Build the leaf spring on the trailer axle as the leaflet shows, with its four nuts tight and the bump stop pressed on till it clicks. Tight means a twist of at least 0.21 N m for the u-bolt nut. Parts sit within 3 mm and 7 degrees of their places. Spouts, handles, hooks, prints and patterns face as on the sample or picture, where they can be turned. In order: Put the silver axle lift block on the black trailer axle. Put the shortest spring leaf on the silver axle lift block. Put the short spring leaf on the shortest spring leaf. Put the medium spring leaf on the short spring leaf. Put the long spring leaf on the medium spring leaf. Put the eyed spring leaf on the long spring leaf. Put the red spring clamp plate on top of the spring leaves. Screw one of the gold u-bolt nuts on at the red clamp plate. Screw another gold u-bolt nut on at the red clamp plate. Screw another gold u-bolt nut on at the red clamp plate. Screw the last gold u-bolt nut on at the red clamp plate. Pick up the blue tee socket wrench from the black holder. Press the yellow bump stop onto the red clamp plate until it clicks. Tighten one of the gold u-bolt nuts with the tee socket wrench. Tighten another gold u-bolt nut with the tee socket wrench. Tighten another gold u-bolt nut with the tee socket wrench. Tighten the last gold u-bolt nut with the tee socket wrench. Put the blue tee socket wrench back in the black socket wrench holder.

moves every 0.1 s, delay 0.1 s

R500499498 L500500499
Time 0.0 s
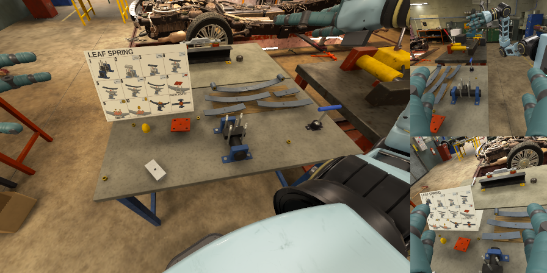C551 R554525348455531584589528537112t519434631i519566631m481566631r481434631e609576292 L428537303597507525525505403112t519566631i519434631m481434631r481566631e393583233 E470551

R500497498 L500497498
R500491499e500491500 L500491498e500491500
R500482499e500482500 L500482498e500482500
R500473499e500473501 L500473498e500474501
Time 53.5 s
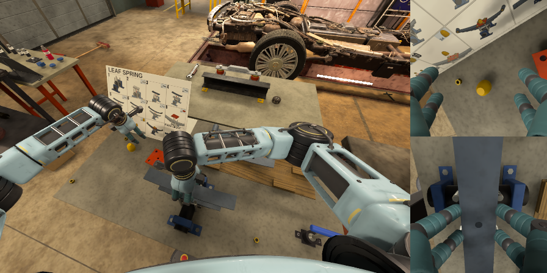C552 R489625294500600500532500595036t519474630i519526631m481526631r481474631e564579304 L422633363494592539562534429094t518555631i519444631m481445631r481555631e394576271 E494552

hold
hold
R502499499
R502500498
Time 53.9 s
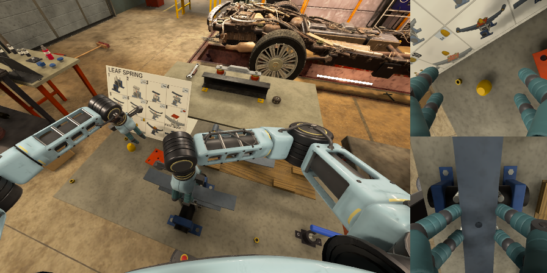C552 R489625294500600500532500595036t519474630i519526631m481526631r481474631e564579304 L422633363494592539562534430094t518555631i519444631m481445631r481555631e394576271 E494552

R502502498
R501503498500500499500
R501504499
R501505499
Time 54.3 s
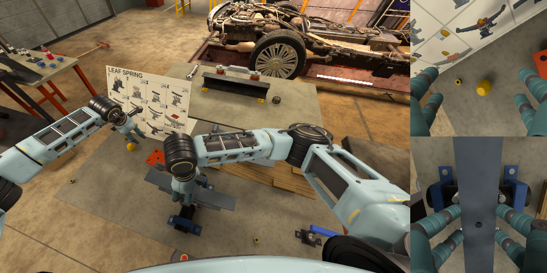C552 R489627293501600500532500595036t519474630i519526631m481526631r481474631e564580304 L422633363494592539562534430094t518555631i519444631m481445631r481555631e394576271 E494552

R501505499
R501505499
R501505499
R501505499
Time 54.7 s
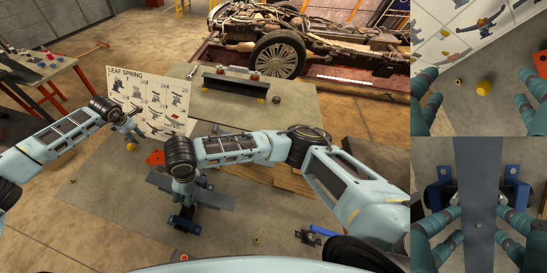C552 R489629294501600500532500595036t519474630i519526631m481526631r481474631e564580303 L422633363494592539562534430094t518555631i519444631m481445631r481555631e394576272 E494552

R501505499
R500505499
R500505499i500465484m500466484
R501505499
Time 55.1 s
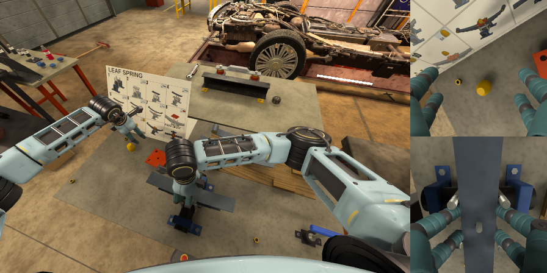C552 R489632293501600500532500595036t519474630i519526631m481526631r481474631e564581303 L422633363494592539562534430094t518555631i519444631m481445631r481555631e394576272 E494552

R501505499
R501505499
R500505499
R500505499 L501499499
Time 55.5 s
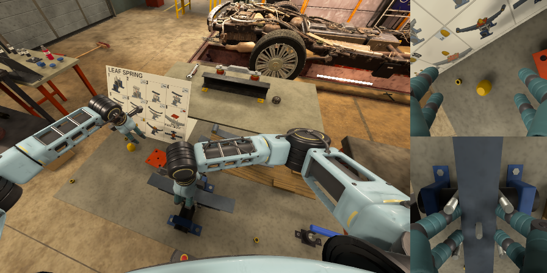C552 R489634294501600500532500595036t519474630i519526631m481526631r481474631e564582302 L422633363494592539562534430094t518555631i519444631m481445631r481555631e394576272 E494552

R500505499
R501505499
R501503499
hold
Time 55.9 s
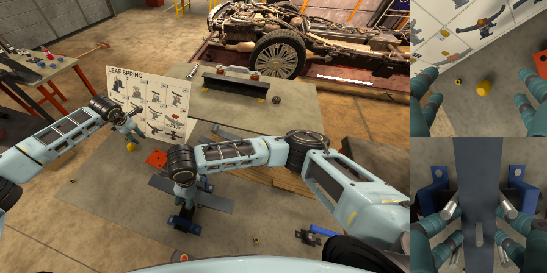C552 R489637294501600500532500595036t519474630i519526631m481526631r481474631e564583302 L422633363494592539562534430094t518555631i519444631m481445631r481555631e394576272 E494552

hold
Rt500518495i500471489m500472489r500528490
R500500499t500507498i500489497m500489497r500511497
Rt500499500i500501500m500501500r500499500
R500498499t500497500i500503500m500503500r500497500
R501492500t500495500i500505500m500504500r500495500
R501485500t500493500i500507500m500507500r500493500
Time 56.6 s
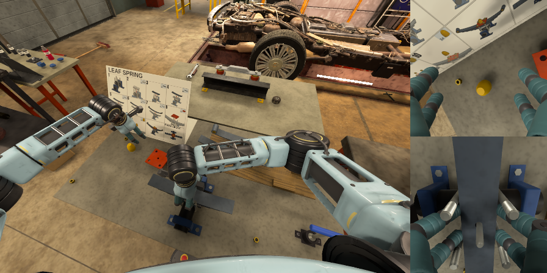C552 R489637294501600500532500595040t518472630i519528631m481528631r481472631e564584302 L422633363494592539562534430094t518555631i519444631m481445631r481555631e394576272 E494552

R501475499t500492500i500508500m500507500
R501467499500500501500t500494501i500507500m500504500
R503460504500500503500t500499501i500502500
R506457510501500506500i500499500e513481507
